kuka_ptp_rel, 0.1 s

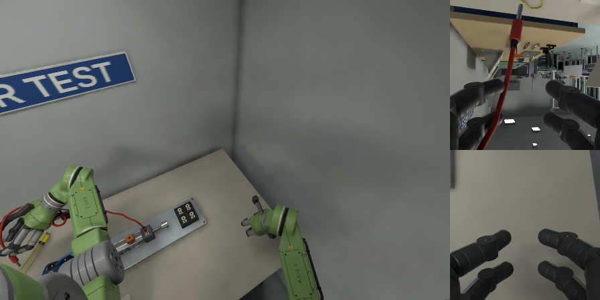R joints -10 -32 35 103 158 98 -139, 428 -97 120, 37 21 -91, 50 -87 0, 26, tips 18 -21 146, 18 21 146, -18 21 146, -18 -20 146. L joints 36 -6 65 33 -28 -123 44, 277 631 274, -67 66 -34, -71 -71 0, 40, tips 18 27 147, 18 -28 147, -18 -31 147, -18 28 146. Torso joints 843. Base. Camera 111 4 869, 68 2 -73, 3 -100 0

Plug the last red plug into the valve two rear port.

R: PTP_REL {A1 -0.03, A2 -0.08, A3 0.00, A4 0.09, A5 -0.01, A6 -0.01, A7 0.03}
R: GRIP(25.8)
L: PTP_REL {A1 0.04, A2 -0.11, A3 0.08, A4 0.07, A5 -0.01, A6 0.04, A7 -0.06}
L: GRIP(39.5)
L: SET_middle({middle_x 0.0, middle_y 1.0, middle_z -0.5})
